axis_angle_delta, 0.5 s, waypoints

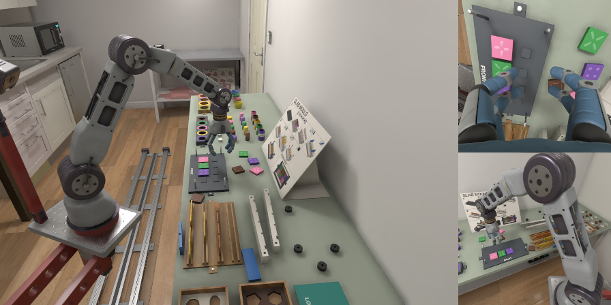R 775 -304 88, 0 1 -100, 63 -78 -1, 51, tips 18 -33 146, 18 33 146, -18 33 146, -18 -33 146. Base. Camera -228 -739 708, 80 32 -50, 36 -93 -1

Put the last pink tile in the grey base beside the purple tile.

position: 1.0 -14.5 -1.9; rotation: -0.02 -0.01 1.00 22.4; thumb: 0.0 0.0 0.0; index: 0.0 0.0 0.0; middle: 0.0 0.0 0.0; ring: 0.0 0.0 0.0
base: 0.0 0.0 0.0
